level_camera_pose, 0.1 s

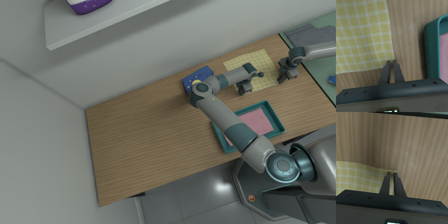R 502 1194 646, 0 100 0, 24 0 -97, 12. L 249 1193 583, 0 100 0, 23 0 -97, 12. Base. Camera 1207, -19 91 37, 98 20 0
R626798411500600500524500403012 L562798396500600500523500403012 B500500500

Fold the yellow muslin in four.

R625799412500600500524500403010 L562799396500600500523500403009
